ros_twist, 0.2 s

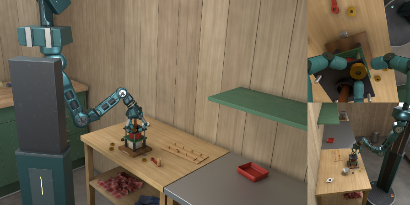R 264 -370 1002, 1 0 -100, -4 100 0, 45, tips 0 -31 137, 26 15 136, -27 16 136. Base. Camera -1406 -672 1766, 94 11 -33, 12 -99 2

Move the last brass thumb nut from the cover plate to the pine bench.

twist: {linear: {x: 0.000, y: 0.000, z: 0.000}, angular: {x: 0.00, y: 0.00, z: 0.00}}
gripper: {position: 0.038}
thumb: {thumb_x: 0.000, thumb_y: 0.015, thumb_z: 0.000}
index: {index_x: -0.018, index_y: -0.009, index_z: 0.001}
middle: {middle_x: 0.021, middle_y: -0.012, middle_z: 0.005}
cmd_vel: {linear: {x: 0.000, y: 0.000}, angular: {z: 0.00}}
